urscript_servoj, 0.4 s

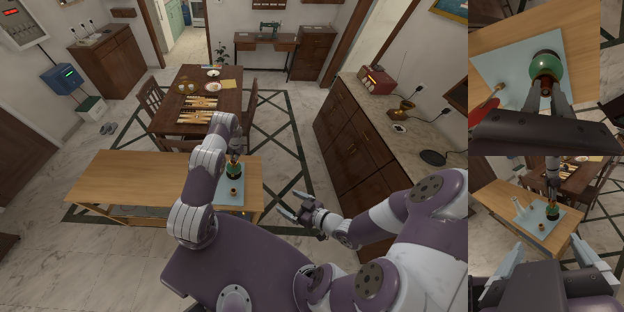R joints 14 4 51 129 -77 -56 -7, 309 -63 386, 34 75 -56, 92 -39 3, 94. L joints 11 69 7 70 -2 37 166, 529 288 194, -6 1 -100, -7 -100 0, 23. Torso joints 940. Base. Camera 10 33 1007, 53 26 -81, 44 -90 0
servoj([0.2433, 0.0691, 0.8822, 2.2567, -1.3499, -0.9853, -0.1225]) # right
rq_move(0) # right
servoj([0.1997, 1.2053, 0.1258, 1.2213, -0.0294, 0.6450, 2.8969]) # left
rq_move(192) # left
set_torso([0.940])
set_base([0.000, 0.000, 0.0000])

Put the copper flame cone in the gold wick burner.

servoj([0.2414, 0.0715, 0.8804, 2.2537, -1.3501, -0.9846, -0.1188]) # right
servoj([0.1998, 1.2343, 0.1261, 1.1970, -0.0299, 0.6377, 2.8973]) # left
rq_move(255) # left
set_base([0.000, 0.000, -0.0002])
